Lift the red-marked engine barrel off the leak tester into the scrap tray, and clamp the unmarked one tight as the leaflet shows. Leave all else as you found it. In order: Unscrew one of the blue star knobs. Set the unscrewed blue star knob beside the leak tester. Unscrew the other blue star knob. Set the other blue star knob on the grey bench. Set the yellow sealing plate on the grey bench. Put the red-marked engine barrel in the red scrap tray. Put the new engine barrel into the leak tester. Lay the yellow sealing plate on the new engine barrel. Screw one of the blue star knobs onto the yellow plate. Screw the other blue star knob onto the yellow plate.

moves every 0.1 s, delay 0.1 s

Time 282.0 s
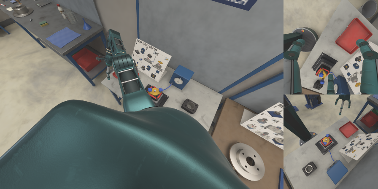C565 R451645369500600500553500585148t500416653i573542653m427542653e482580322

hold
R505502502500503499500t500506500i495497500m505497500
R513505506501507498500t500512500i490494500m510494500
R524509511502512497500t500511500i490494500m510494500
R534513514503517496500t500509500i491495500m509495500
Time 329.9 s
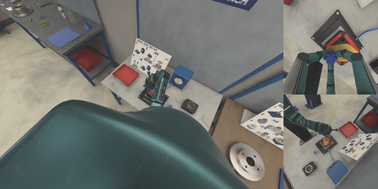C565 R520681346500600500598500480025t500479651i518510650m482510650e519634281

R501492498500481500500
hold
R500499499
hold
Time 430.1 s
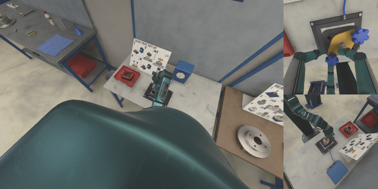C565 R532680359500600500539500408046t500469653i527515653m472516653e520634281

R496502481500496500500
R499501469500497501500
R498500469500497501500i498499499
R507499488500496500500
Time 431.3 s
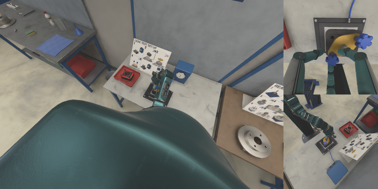C565 R531680359500600500554500416046t500469652i527516652m472516653e520634282

R500502480500496500500
R504501469500496501500
R504501469499497501500
R509500489500497500500
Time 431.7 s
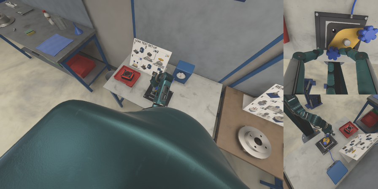C565 R531681348500600500559500419047t500468652i528516653m473516653e518637273

R516500512500496500500
R522501521499496500500t500501500
R523501520500497500500
R505500513500497500500
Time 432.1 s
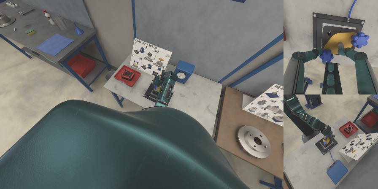C565 R539681353500600500563500423047t500466653i527516652m473516653e524635278

R483499507500496500500t500502500
R471498507500496500500
R472499508501497499500
R487500496501497499500t500499500
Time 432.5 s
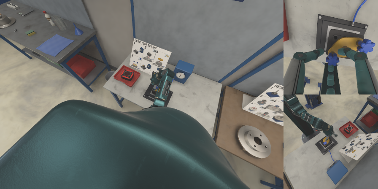C565 R530681358500600500568500427046t500469652i527516652m472516653e521633284

R503501481500496500500
R510501470499496501500
R509501470499496501500
R510500491500497501500
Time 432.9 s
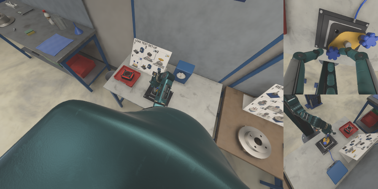C565 R532681347500600500573500431047t500468652i528516653m473516653e520636275

R514500514500497500500
R519501524499496500500
R519501524500496499500t500502500
R502500514500497500500t500504499
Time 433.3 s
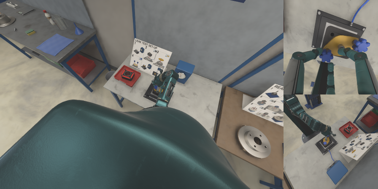C565 R540681354500600500577500436047t500467653i527516652m473516653e527631283

R482499504500497500500
R470499501500496500500t500501500
R470499502501496500500
R488500494501496500500
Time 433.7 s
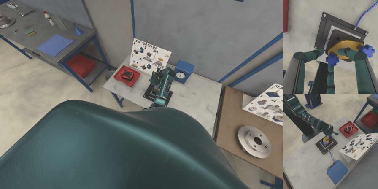C565 R529681357500600500580500440046t500469652i527516652m472516653e522632285

R506501482500496500500
R514502473499497500500
R514501473499497501500
R512500492499496501500i496498500
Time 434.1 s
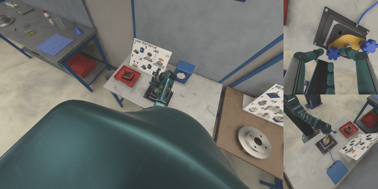C565 R532681348500600500583500444047t500469653i530517653m473516653e522634278

R511499516500496500500i498499500
R514500527500497499500
R515501527500497499500t500501499
R500501514500497500500
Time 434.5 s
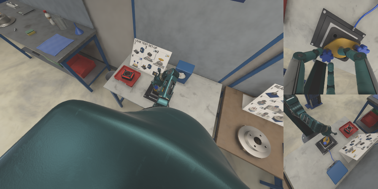C565 R539681355500600500587500450046t500468653i527515653m473516653e528629286

R485499499500492500500t500502499
R485499489500477500500t500501500
R489500488500466500500
R495500494500476500500t500500501
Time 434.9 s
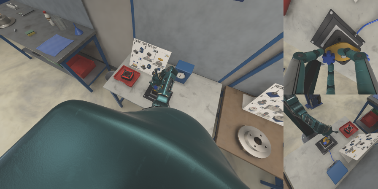C565 R534681354500600500598500479045t500469652i527515653m473516653e526628290

Rt500499500
hold
hold
R501499499
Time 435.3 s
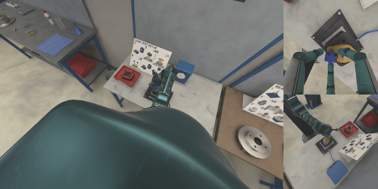C565 R533682353500600500599500486046t500468652i527515653m473516653e526628289

hold
hold
R500500500
hold
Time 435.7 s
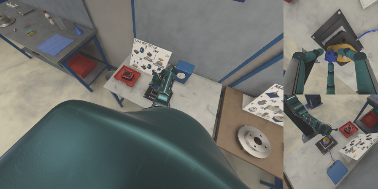C565 R534681353500600500599500485046t500468652i527515653m473516653e527628289

hold
hold
R499500500501498500500i499500500
R499499500500489500500t500506500i494497500m506497500
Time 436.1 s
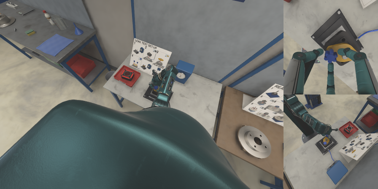C565 R534681353500600500599500486046t500468652i527515653m473516653e526628290

R500499500500482500500t500511500i490494500m510494500
R500500501500487500500t500511500i489494500m511494500
R500501500500495500500t500501499i496497498m503498498
Rt500510494i482490489m516491490
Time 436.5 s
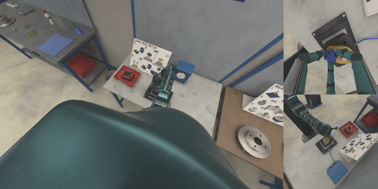C565 R534681353500600500600500505031t500476653i521512654m480512653e527626292

Rt500523486i469482477m529483478
Rt500527484i464479472m533481474
R499499499499503500500t500528483i463478469m535480472
R499498499500516500500t500527484i464479471m534480473
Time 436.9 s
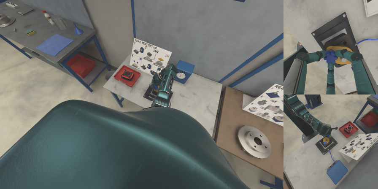C565 R534682353500600500600500504025t500479650i519511651m482510650e527626292

R499498498500531500500
R500498498500543500500i465480472
R500498498500549500500
R500498498500552500500
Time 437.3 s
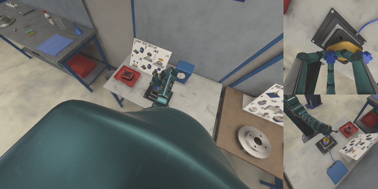C565 R534682353500600499586500448025t500479650i518511651m483510650e524632283

R500498498500553500500
R500498498501552500500
R500498498501552499500
R500498499501546499500
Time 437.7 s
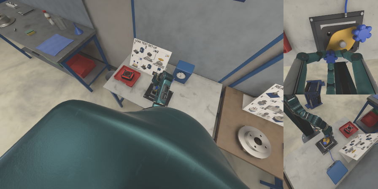C565 R534682353500600499525499403025t500479650i518511651m483510650e518637274

R500498499501537500500
R500498499501522500500
hold
hold
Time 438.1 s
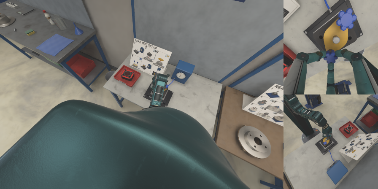C565 R533682353500600500494500400026t500479650i519511651m482510650e516638272

hold
R500498499500505500500
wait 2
R501497499t500521489i471483481m527484482
Rt500507497i489493495m510494495
Rt500499500i500500501m500500501
Rt500499500i501500500m499500500
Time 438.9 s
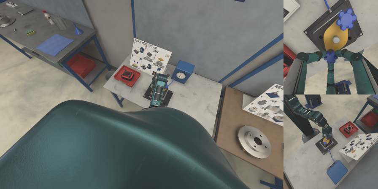C565 R533682353500600500494500400027t500478650i520511651m482510651e516638272

R500498499t500499499i501500499m499500499
R500497499t500500499i501501499m499500499
R500491499502501499500t500496500i505503500m494503500
R500483497503500499500t500487501i512507500m487508501
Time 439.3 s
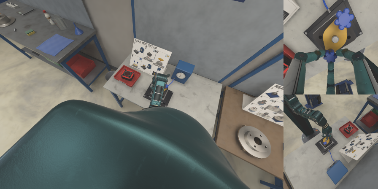C565 R534680353500600501491501400034t500474651i522513652m479512651e516638272

R497476487502499500500t500480502i515509501m482510501
R494472476500498500500t500480501i517510500m482510501
R492472465499497500500t500482500i516509500m484509500
R490474457498496500500t500483500i516509500m484509500
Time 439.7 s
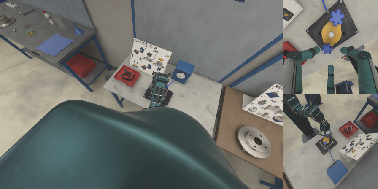C565 R532669346501600504493504400076t500452652i539523652m460523652e514640267

R489474454497496501500t500483500i516509500m484509500
R489475454497496501500t500482500i516509500m484509500
R489476456497496501500t500483500i516509500m484509500
R490478460498496500500t500484500i516509500m485509500
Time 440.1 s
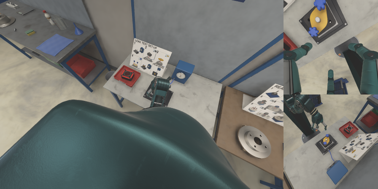C565 R527658326500600502499502400122t500429653i559534653m441534653e512642257

R493484470498497500500m489506500
R496490480498498500500t500494500
R498495490t500498500
hold
